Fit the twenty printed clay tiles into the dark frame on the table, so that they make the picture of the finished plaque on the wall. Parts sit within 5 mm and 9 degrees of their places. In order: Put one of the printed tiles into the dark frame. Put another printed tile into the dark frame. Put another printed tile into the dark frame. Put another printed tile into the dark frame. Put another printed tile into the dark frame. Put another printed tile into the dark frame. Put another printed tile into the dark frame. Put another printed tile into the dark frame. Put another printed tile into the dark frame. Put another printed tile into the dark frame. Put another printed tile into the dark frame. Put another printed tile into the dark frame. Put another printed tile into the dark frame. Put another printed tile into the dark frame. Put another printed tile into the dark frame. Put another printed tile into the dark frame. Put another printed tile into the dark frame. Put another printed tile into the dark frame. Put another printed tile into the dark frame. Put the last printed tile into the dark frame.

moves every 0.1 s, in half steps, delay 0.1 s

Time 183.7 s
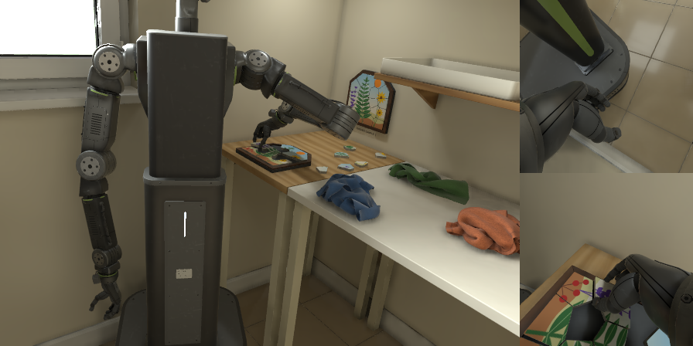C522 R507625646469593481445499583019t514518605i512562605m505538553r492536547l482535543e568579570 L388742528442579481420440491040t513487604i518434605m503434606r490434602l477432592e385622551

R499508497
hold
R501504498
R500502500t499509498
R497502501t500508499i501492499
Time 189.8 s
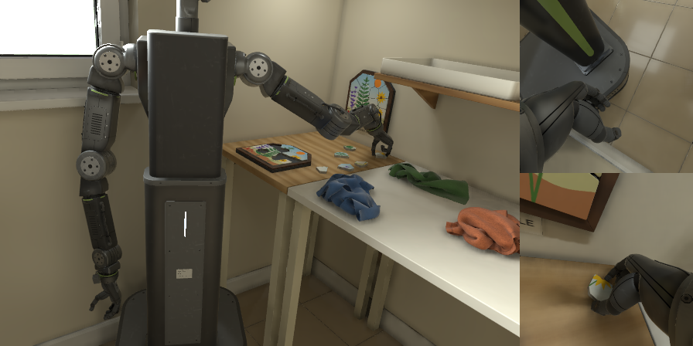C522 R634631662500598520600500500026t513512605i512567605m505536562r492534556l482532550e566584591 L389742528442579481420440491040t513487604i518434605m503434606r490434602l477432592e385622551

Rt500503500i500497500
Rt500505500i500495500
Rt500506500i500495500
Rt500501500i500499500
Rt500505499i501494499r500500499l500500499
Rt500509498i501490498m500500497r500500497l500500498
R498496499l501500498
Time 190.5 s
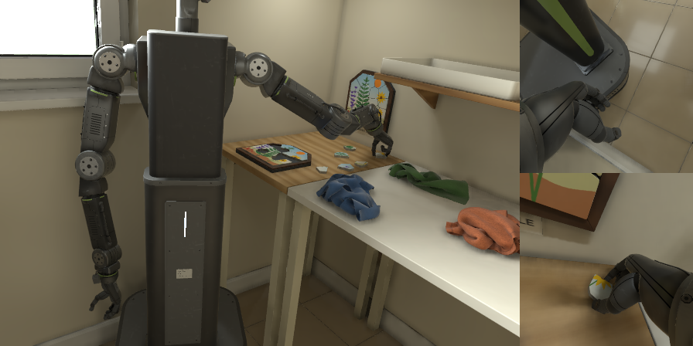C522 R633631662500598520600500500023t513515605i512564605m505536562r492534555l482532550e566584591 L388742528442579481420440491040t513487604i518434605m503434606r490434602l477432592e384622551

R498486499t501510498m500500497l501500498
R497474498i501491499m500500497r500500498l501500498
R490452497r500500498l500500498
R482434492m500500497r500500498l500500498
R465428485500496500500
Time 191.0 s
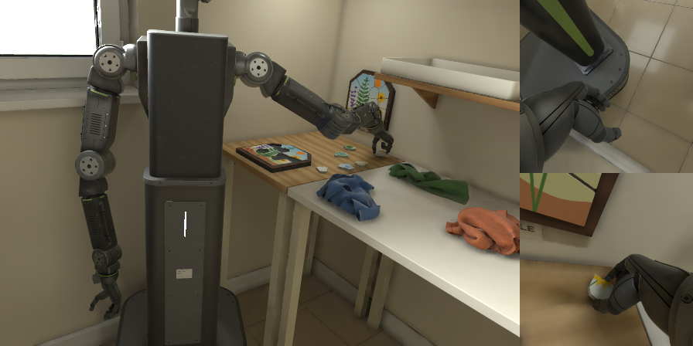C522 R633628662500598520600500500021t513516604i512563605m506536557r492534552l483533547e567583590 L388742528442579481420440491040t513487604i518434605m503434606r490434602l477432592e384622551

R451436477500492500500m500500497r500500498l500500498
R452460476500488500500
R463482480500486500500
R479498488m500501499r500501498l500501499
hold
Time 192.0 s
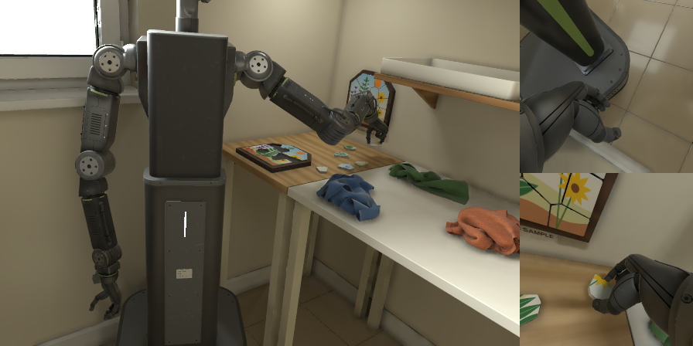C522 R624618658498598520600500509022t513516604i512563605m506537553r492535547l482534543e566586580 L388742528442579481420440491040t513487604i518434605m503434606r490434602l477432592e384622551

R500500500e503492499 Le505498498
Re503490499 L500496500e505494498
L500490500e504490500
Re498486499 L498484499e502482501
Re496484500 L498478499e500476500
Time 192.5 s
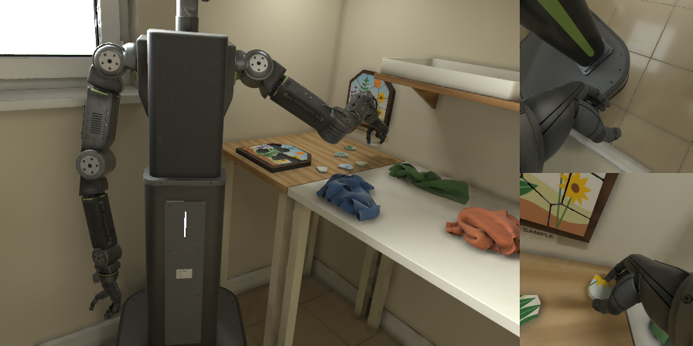C522 R624618658498598520600500509022t513515604i512563605m506537553r491535547l482534543e566584580 L388741528442579481420440491040t513487604i518434605m503434606r490434602l477432592e385621551

Re496480500 L498472499e501470498
Re493476501 L500464500e501464498
Re493470501 L500460500e502458501
Re492468502 L500454500e502454501
Re491466504 L500452500e502452501
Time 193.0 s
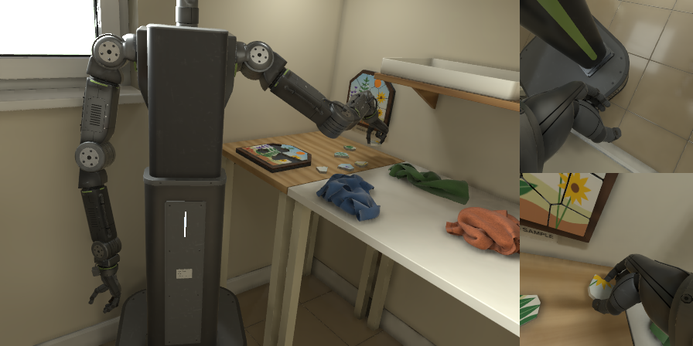C522 R624618658498598520600500509022t513515604i512563605m506537553r491535547l482534543e565580580 L388734528442579481420440491040t513487604i518434605m503434606r490434602l477432592e385615551

Re491464504 L498448499e497448501
Re490462506 L498446499e493446501
Re490462506 L497444501e490446501
Re489462508 L499444502e490444501
Re488462509 L499444502e489444503
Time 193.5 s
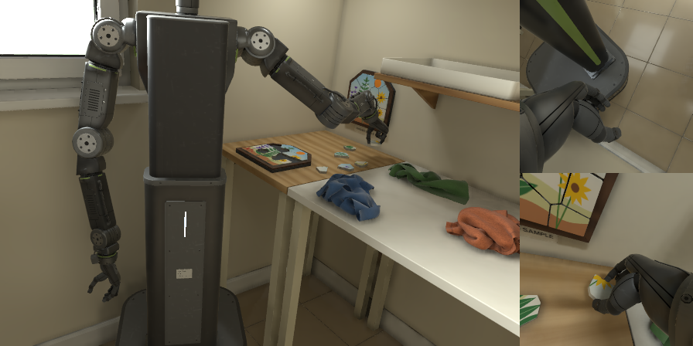C522 R624618658498598520600500509022t513515604i512563605m506537553r491535547l482534543e563572581 L388724528442580481420440491040t513487604i518434605m503434606r490434602l477432592e384604551

Re490462510 L500444500e490446501
Re489462512 L500444500e493446501
Re489460512 L498448499e503446499
Re490460515 L498450499e512448500
Re489462517 L498454499e524450497
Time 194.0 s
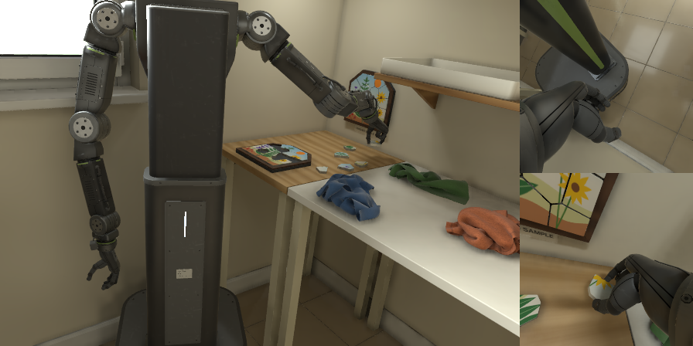C522 R624618658498598520600500509022t513515604i512563605m506537553r491535547l482534543e561564583 L388712528442579481420440491040t513487604i518434605m503434606r490434602l477432592e382593551

Re490466515 L500460500e520456497
Re490472513 L500464500e513462498
Re492478510 L500470500e503470499
L498476499e500476500
R497496498 L498484499e500484500
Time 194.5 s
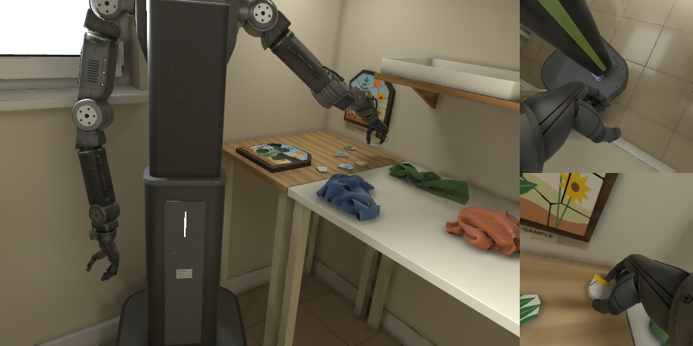C522 R624618658498598520600500509022t513515604i512563605m506537553r491535547l482534543e559557586 L389704528442580481420440491040t513487604i518434605m503434606r490434602l477432592e385584551

L498490499e500490500
R498496499
hold
hold
R485492494
R469490485
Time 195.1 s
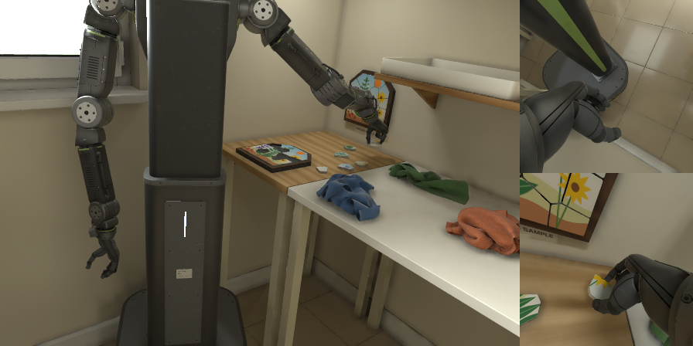C522 R624618658498598520600500509022t513515604i512563605m506537553r491535547l482534543e558556587 L388702528442579481420440491040t513487604i518434605m503434606r490434602l477432592e385582551

R444490473500498500500
R423490462500496500500
R401492452500488500500
R387492444500482500500
R377496441502476501500e464504388
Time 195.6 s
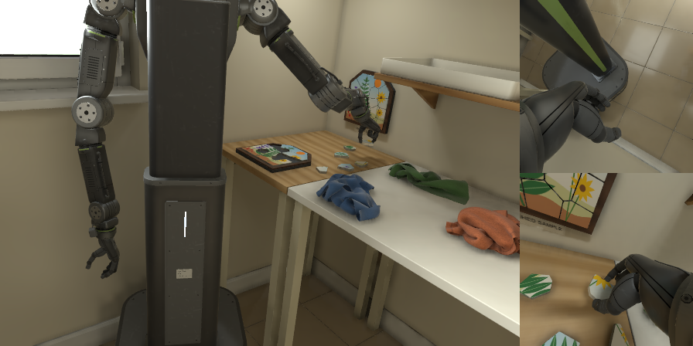C522 R615616653498598520599500510022t513515604i512563605m506537553r491535547l482534543e555559575 L388702528442579481420440491040t513487604i518434605m503434606r490434602l477432592e385582551

R374496439502472501500e463496390
R374500439501468503500e462488395
R374500439499466502500e460484400
R373502441499464502500e459478404
R371504440499462502500e459472409
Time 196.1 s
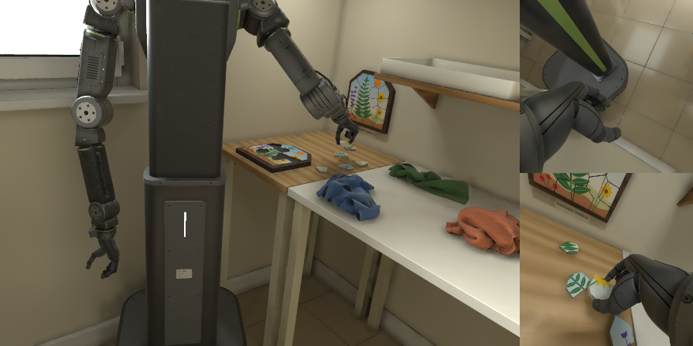C522 R587616640495598520595499530022t513515604i512563605m506537553r491535547l482534543e547559552 L388702528442579481420440491040t513487604i518434605m503434606r490434602l477432592e385582551

R371506440501460503500e458468415
R371508440501460503500e458464419
R373512441501460503500
R374516442499460502500
R386520446499462502500t500509499r500501500l500501500
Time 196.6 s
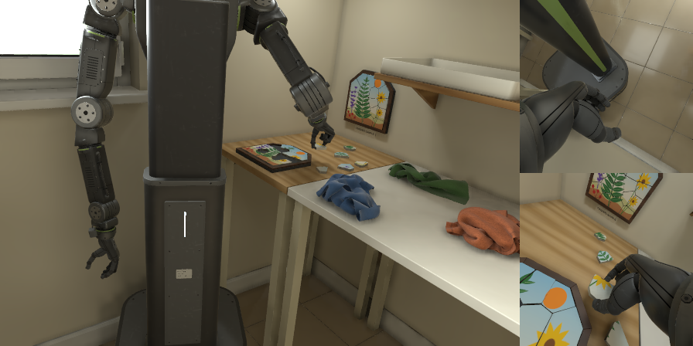C522 R561617627489598517584499555022t513515604i512563605m506537553r491535547l482534543e537553535 L388702528442580481420440491040t513487604i518434605m503434606r490434602l477432592e385582551

R398522453501464503500
R424526464501472503500
R446530477501480503500
R470522488
hold
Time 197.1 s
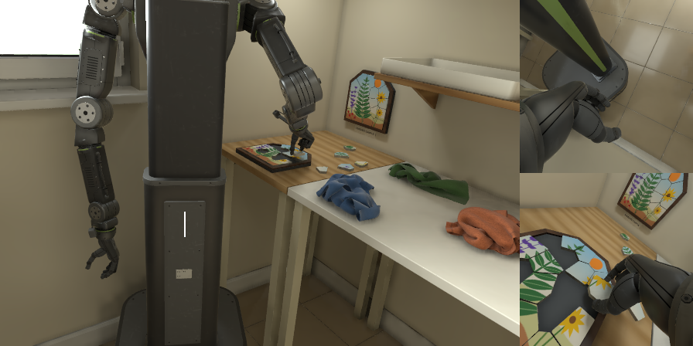C522 R542622618485598515569500572022t512515605i512563605m506537553r491536547l481535543e530549526 L388702528442580481420440491040t513487604i518434605m503434606r490434602l477432592e385582551

hold
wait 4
R499500502
R501500503
hold
hold
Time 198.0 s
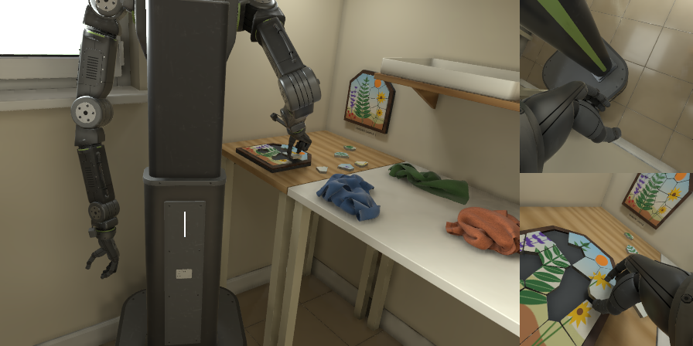C522 R540623617484598514568500574022t512515605i512563605m506537553r491536547l481535543e529549526 L388702528442580481420440491040t513487604i518434605m503434606r490434602l477432592e385582551

R499500502
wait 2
R498506499498500499500
R498510499497502498500
R498512499
R499512502
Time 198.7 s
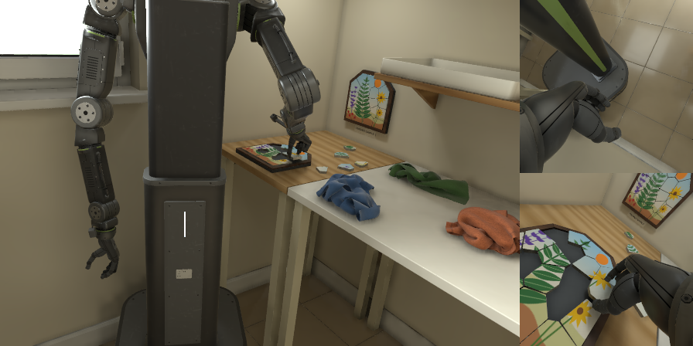C522 R540625617485598514568500573022t512515605i512563605m506537553r491536547l481535543e529549526 L388702528442580481420440491040t513487604i518434605m503434606r490434602l477432592e385582551

hold
R499506502
hold
R499502502t500508499i501493499
Rt500503500i500498500
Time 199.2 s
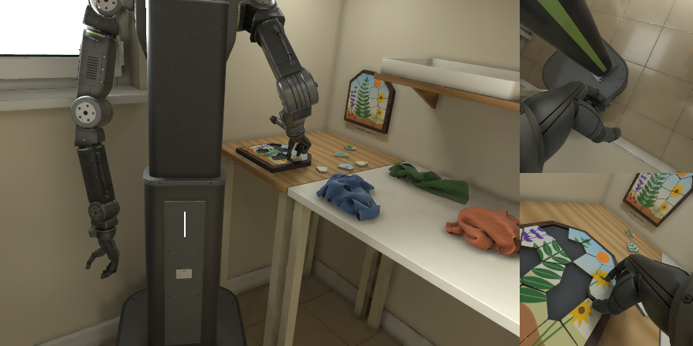C522 R540626617485598513568501573022t512515605i512563605m506537553r491536547l481535543e528551527 L388702528442580481420440491040t513487604i518434605m503434606r490434602l477432592e385582551

Rt500499500i500501500
Rt500499500i500501500
Rt500498500i500501500
hold
R499498502
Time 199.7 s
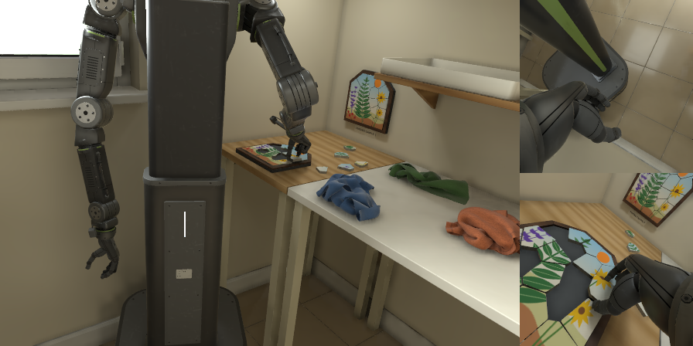C522 R540626618485598513568501573025t512513605i512565605m506537553r491536547l481535543e528551527 L388702528442580481420440491040t513487604i518434605m503434606r490434602l477432592e385582551

R500488500500496500500t500499500
R502478501499492497500m500500501r500499501l500499501e527478497
R505470498497484496500i500501500m500499505r500500503l500500502
R507470499496476495500t500498500i500503500m500499506r500499503l500499503
R511472497494468494500t500496500i500505500m500499506r500499506l501498505e561450506
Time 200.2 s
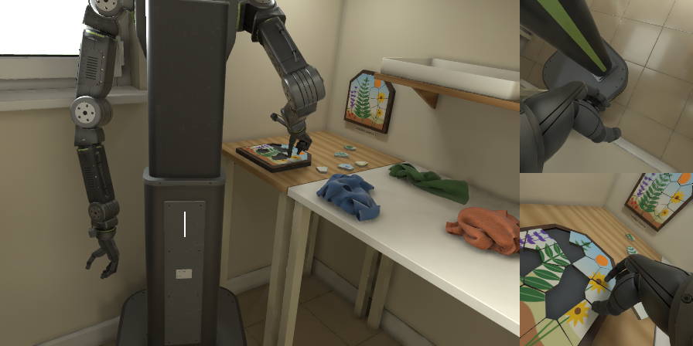C522 R541623617486598512564500577026t512512605i512565605m506536556r491535549l481535544e532548527 L388702528442580481420440491040t513487604i518434605m503434606r490434602l477432592e384582551

R514474496495460493500m500500505e537462500
R514478496495456493500r500499504l500500502e509478491
R515480494496456491500r500500502l500500501e490492490
R517484494496456491500r500500501l500500501e487498490
R519486495497456489500e490500492
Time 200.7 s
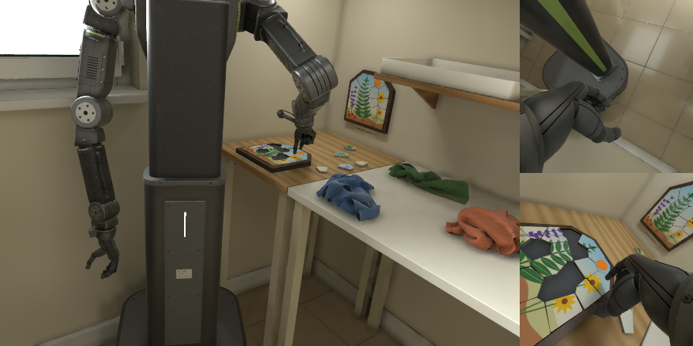C522 R544618616489599504540501592031t512509605i512570605m506536562r492534555l482533549e538541526 L388702528442580481420440491040t513487604i518434605m503434606r490434602l477432592e385582551

R520490493499454490500e495500497
R522492494499454490500l501500501e499498497
R524494490499454490500e502498501
R529496489500454488500e505498503
R544500483500458488500e508496502
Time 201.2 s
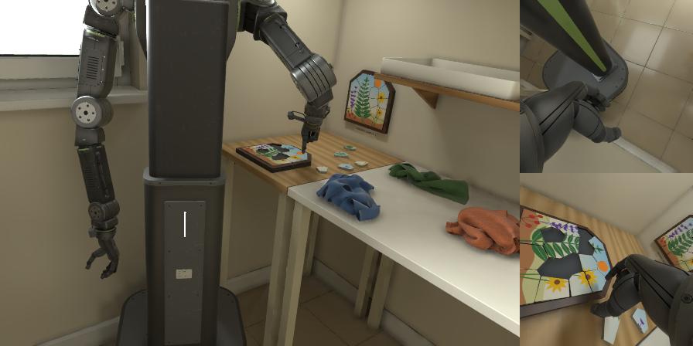C522 R548616614495600500511500599032t512509605i512570605m506536562r492534555l482533550e537541525 L388702528442580481420440491040t513487604i518434605m503434606r490434602l477432592e385582551

R559506476500464491500e509498505
R573516472501476494500e499512506
R577528469e485532510
R562534475e474548513
R542536482e471550516
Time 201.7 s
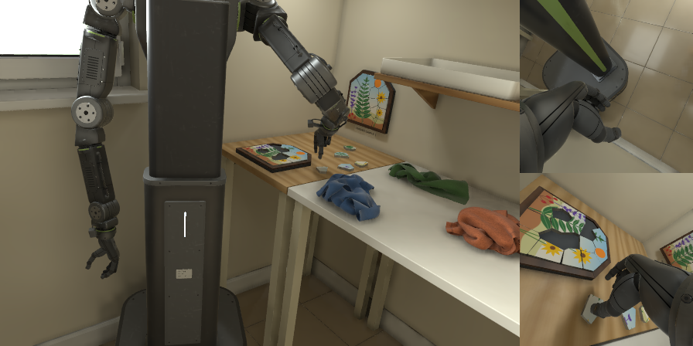C522 R562619608500600500488500599032t512509605i512570605m506536562r492534555l482533550e537542526 L388702528442580481420440491040t513487604i518434605m503434606r490434602l477432592e385582551

Re477536512
R506514497498500499500
hold
hold
hold
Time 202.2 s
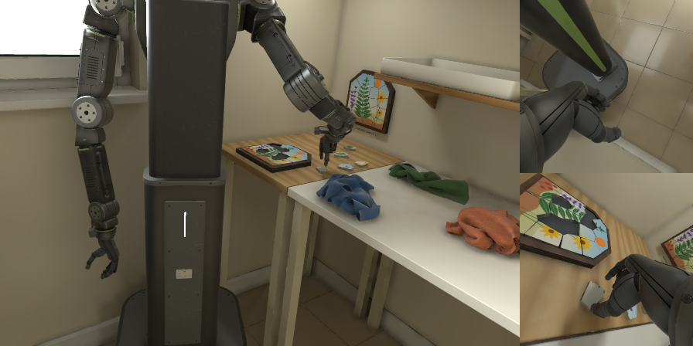C522 R566623606500600500488500599032t512509605i512570605m506536562r492534555l482533550e534549529 L388702528442580481420440491040t513487604i518434605m503434606r490434602l477432592e385582551

L500500500
R499506502e494510503
R499520502e486522508
R497530501
R497536501500500500500
R497534501
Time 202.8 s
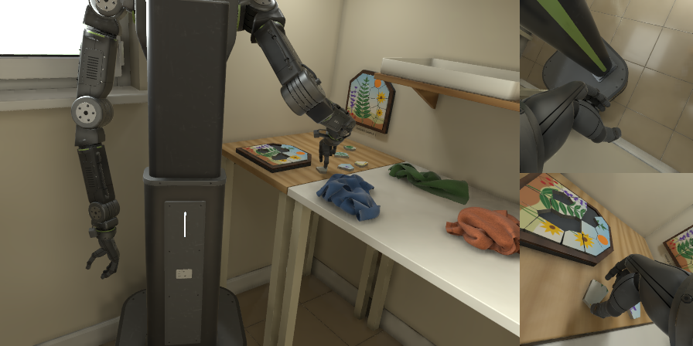C522 R566627606500600500488500599032t512509605i512570605m506536562r492534555l482533550e532551530 L389702528442580481420440491040t513487604i518434605m503434606r490434602l477432592e385582551

R500526500
R499516502
R499508502
hold
hold
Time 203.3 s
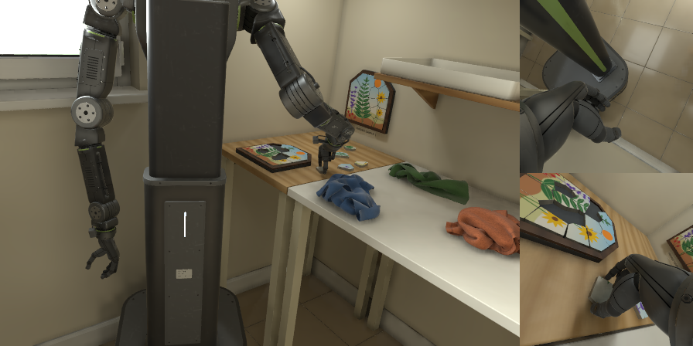C522 R566631607500600500488500599032t512509605i512570605m506536562r492534555l482533550e531554532 L388702528442580481420440491040t513487604i518434605m503434606r490434602l477432592e385582551

Rt501505500i501495500
hold
Ri500495500
Ri500497500
Rt500507499i500493499m500500498r500500498l500500498
Rt500509499i501491499m500500497
R497494501t500510499i501490499r500500497l500500498
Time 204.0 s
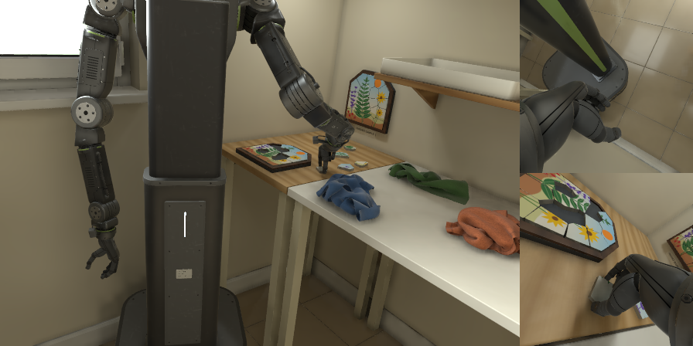C522 R566631607500600500488500599027t513511605i512567605m506536561r492534554l482533549e531554532 L388702528442580481420440491040t513487604i518434605m503434606r490434602l477432592e385582551

R497482501m500500497l501500498
R491464504500494500500r500500498
R480446512500486500500m500500497r500500498l500500498e497488489
R468438521500474500500e498494492
R453440527500464500500m500500497r500500498l500500498e501498498
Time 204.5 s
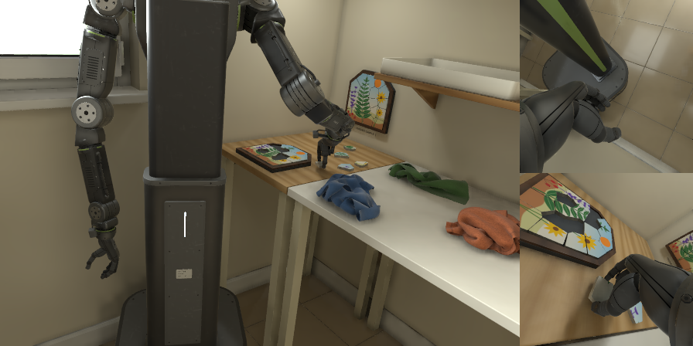C522 R565626607500600500485500599027t512511605i513566605m506536557r492534551l483533546e532552530 L388702528442579481420440491040t513487604i518434605m503434606r490434602l477432592e385582551

R443452532500456500500e502508508
R439464535499452502500m500500498r500501498l500501498
R437476536499450502500
R437484536499450502500
R436492538502450501500t501510499m500501499r500501499l500501499
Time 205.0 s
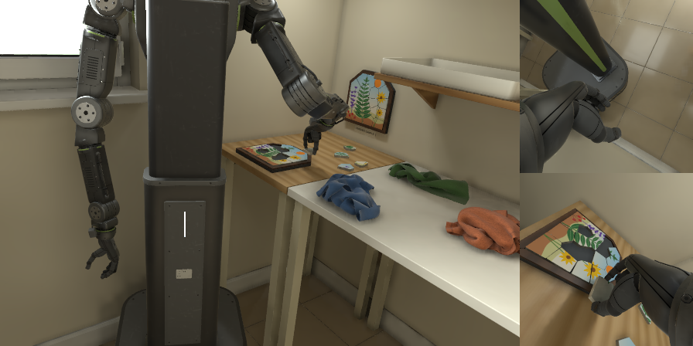C522 R554617613501600500457501590027t512511605i513566605m506536554r492535549l482534544e533553531 L388702528442580481420440491040t513487604i518434605m503434606r490434602l477432592e385582551

R436498538502450501500
R436504538500450500500
R437510536499450502500
R440516533499452502500
R444522531499456502500
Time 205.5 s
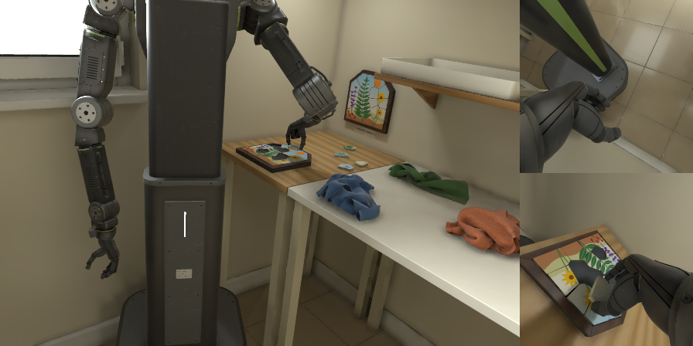C522 R540617622500600500425500566027t512511605i513566605m506537553r492535548l482535543e541554539 L388702528442580481420440491040t513487604i518434605m503434606r490434602l477432592e385582551

R454528525500464500500
R466534520500474500500
R477530512500484500500
hold
hold
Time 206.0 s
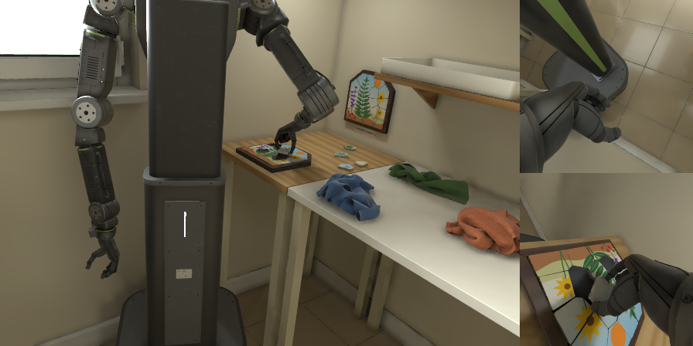C522 R532623626500600500413500549027t512511605i513566605m506537553r492535548l482535543e545557547 L388702528442580481420440491040t513487604i518434605m503434606r490434602l477432592e385582551

hold
hold
R497506498503500499500
R497510496505502498500
R496512495
R497510496
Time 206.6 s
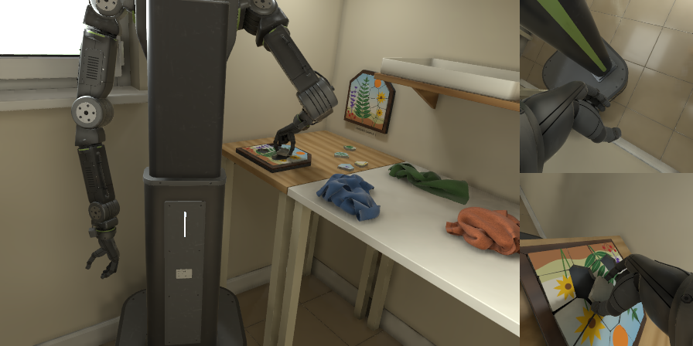C522 R531625626501600502412500548027t512511605i513566605m506537553r492535548l482535543e544558548 L388702528442579481420440491040t513487604i518434605m503434606r490434602l477432592e385582551

R498508499
R499506502
hold
R501502503t501508499i501493499r500501499
R499500502500498500500t500503500i500498500r500500499
Rt500499500i500501500r500499500
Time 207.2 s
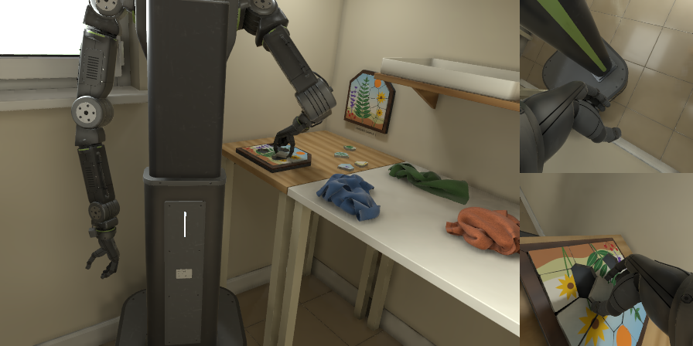C522 R531626626501600502413500549027t513511605i513566605m506537553r492536547l482535543e543559547 L388702528442580481420440491040t513487604i518434605m503434606r490434602l477432592e385582551

R500500500t500498500i500501500r500500501
Rt500498500i500501500
Ri500501500
R500498500
R502488501t499498500
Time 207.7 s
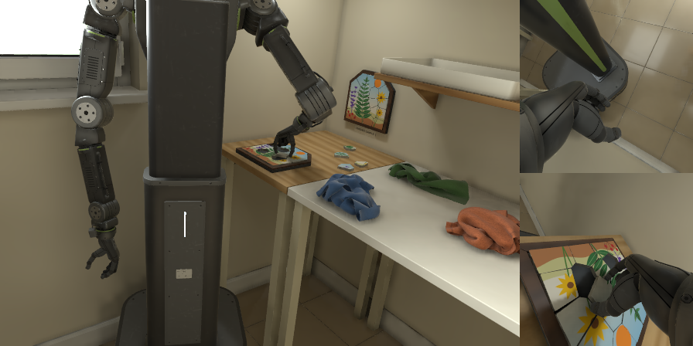C522 R531626626501600502412500548030t513510605i513569605m506537553r492536548l482535543e544559547 L388702528442580481420440491040t513487604i518434605m503434606r490434602l477432592e385582551

R507476499
R526462498t500499500m500499504r500498503l500499501
R547454494t500498500i500503500m500498506r500499503l500498505
R578456491t500496500i500505500m500500507l500499503
R601464487501502498500t500497500m500500505r500498503
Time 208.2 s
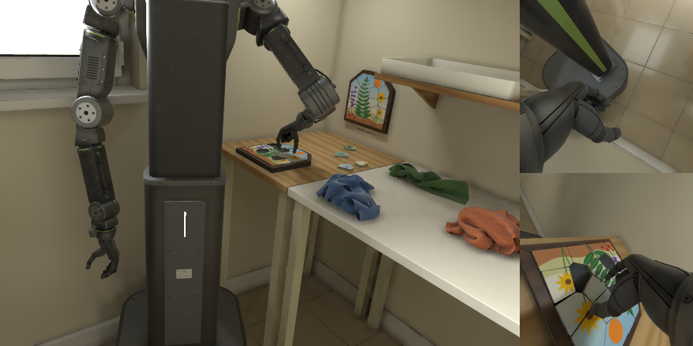C522 R534622626501600503412500548032t512508605i513569605m506536555r492535550l482534543e546556546 L388702528442580481420440491040t513487604i518434605m503434606r490434602l477432592e385582551

R618476485504504497500m500501503r500498503l501499502
R623488484507508495500m500500502l501499503
R625496485510512494500
R624504482512514491500r500501501
R624512482513516489500l500500501
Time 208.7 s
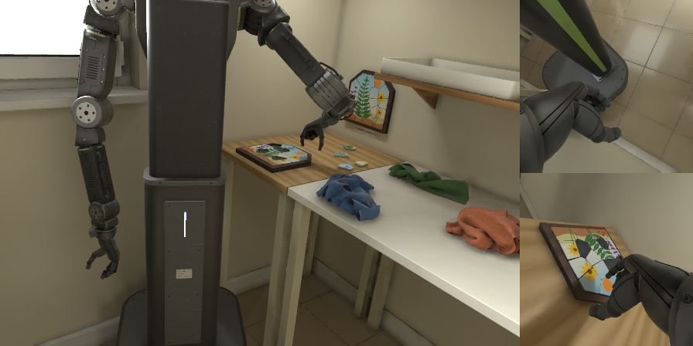C522 R556616623502600505414499550037t512505605i513574605m506536562r492533554l482532548e550551547 L388702528442579481420440491040t513487604i518434605m503434606r490434602l477432592e385582551

R622518483516518488500r500501501
R612524484517518486500
R597528485514518487500
R572530490511514488500
R550528493508510490500
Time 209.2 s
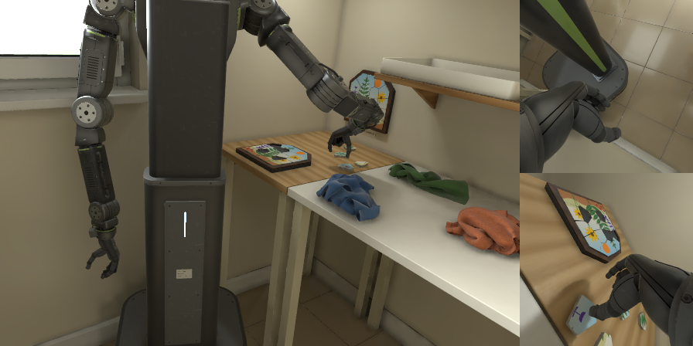C522 R582619619509598515420498560037t512505605i513574605m506536562r492534555l482532550e551553550 L388702528442579481420440491040t513487604i518434605m503434606r490434602l477432592e385582551

R525520496504506493500
R510510499
hold
hold
hold
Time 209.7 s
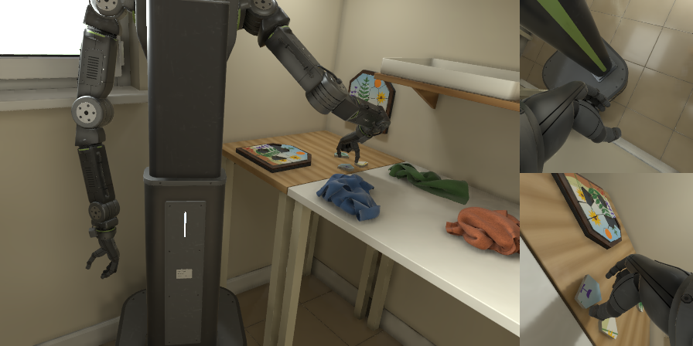C522 R590624618515597519424499564037t512505605i513574605m506536562r492534555l482532550e551555553 L388702528442579481420440491040t513487604i518434605m503434606r490434602l477432592e385582551

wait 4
R496512500
R496524500498500499500
R496534500
R497534501
R497528501
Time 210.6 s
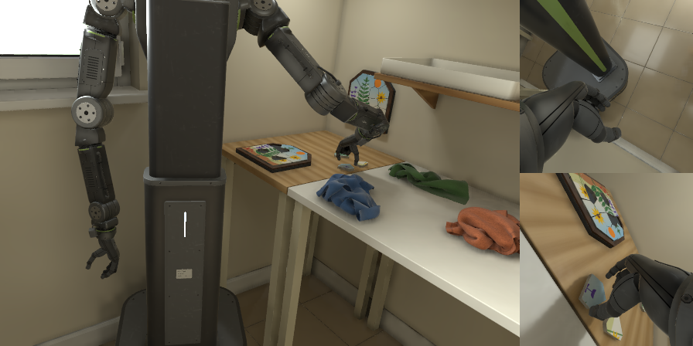C522 R590627618515597518424500565037t512505605i513574605m506536562r492534555l482532550e551556554 L388702528442579481420440491040t513487604i518434605m503434606r490434602l477432592e385582551

R498520499
hold
R498504499
hold
Rt500502500i500497500
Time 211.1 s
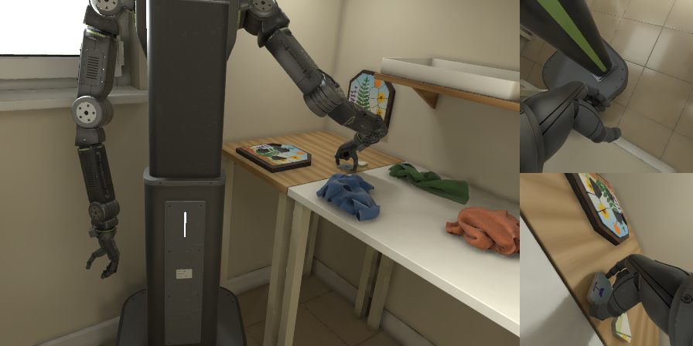C522 R590631618515597518424500565037t512505605i513574605m506536562r492534555l482532550e550558556 L388702528442579481420440491040t513487604i518434605m503434606r490434602l477432592e385582551

Rt500504500i500495500
Rt500504500i500495500
Rt500504500i500495500
Rt500503500i500496500
Rt501507500i501492500m500500498r500500498l500501499
R497496501t501509500i501491500m500500497l501500498
R496488503t501510499i501490499r500500497l501500498
R493474505t500510499m500500497l501500498
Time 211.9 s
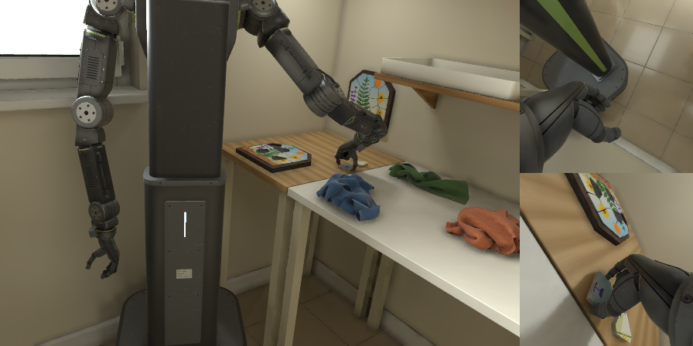C522 R590631618515597518424500564032t513508605i513569606m506536560r492534553l483533548e550558556 L388702528442579481420440491040t513487604i518434605m503434606r490434602l477432592e385582551

R477458512500504500500r500500498l500500498
R460444523500506500500m500500497r500500498l500500498
R430440539500510500500e486484451
R405444552502514501500m500500497r499500498l500500498
R387454563502518501500
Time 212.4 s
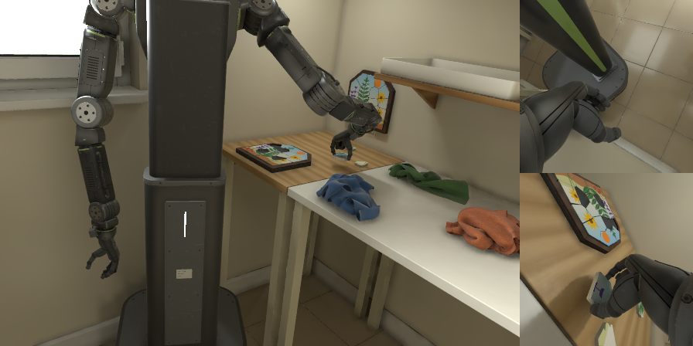C522 R585623621516597517426501567032t513508604i513569605m506536556r492534550l483533546e549555550 L389702528442579481420440491040t513487604i518434605m503434606r490434602l477432592e385582551

R377466569502518501500
R373476572502518501500m500501498r500501499l500501499
R372486573502518501500
R372492573502520501500
R371500572502520501500e451554526
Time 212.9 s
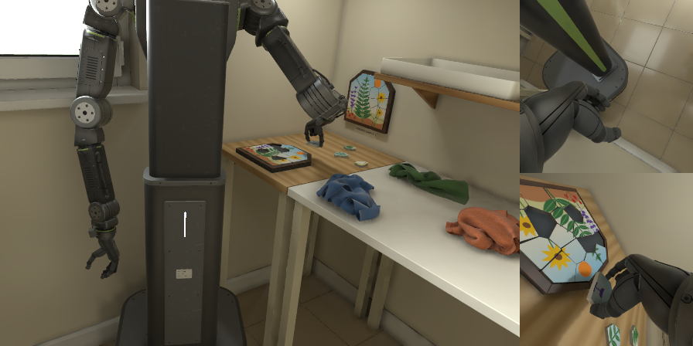C522 R558616636519597514436501577032t512508604i513569605m506537553r492534548l482534544e544557546 L388702528442579481420440491040t513487604i518434605m503434606r490434602l477432592e384582551

R371506572502520501500r500501499l500501499e437566536
R373512572502518501500e425570545
R386520565502516501500e422566546
R400526557502514501500
R424530542502512501500
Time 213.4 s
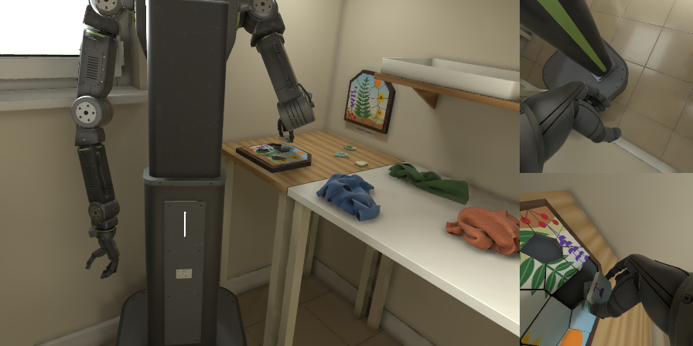C522 R533619651521597512447501585033t512508604i513569605m506537553r492535547l482535543e531570553 L388702528443580481420440491040t513487604i518434605m503434606r490434602l477432592e385582551

R448530528e466524524
R472522514e489508512
hold
R497504501
hold
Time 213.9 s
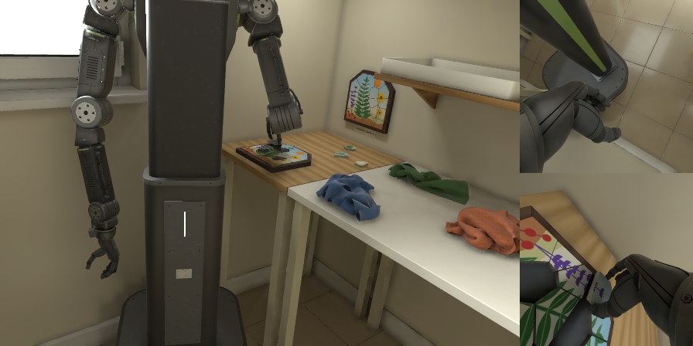C522 R524624656521597512450500587033t512508604i513569605m506537553r492535547l482535543e524575558 L388702528443580481420440491040t513487604i518434605m503434606r490434602l477432592e385582551

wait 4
R501500498
hold
hold
hold
R498500503501502498500
R497500505504502497500
